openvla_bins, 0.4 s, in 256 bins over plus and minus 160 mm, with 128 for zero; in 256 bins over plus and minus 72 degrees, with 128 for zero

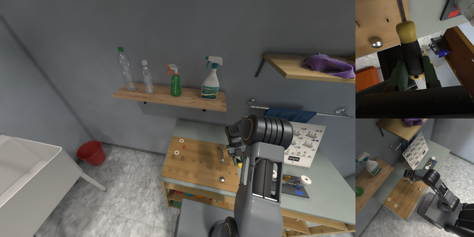R 359 255 695, 23 97 9, 96 -21 -20, 31. Base. Camera 808, 0 -74 -68

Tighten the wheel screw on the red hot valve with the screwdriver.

124 112 122 105 126 109 61 128 128 128
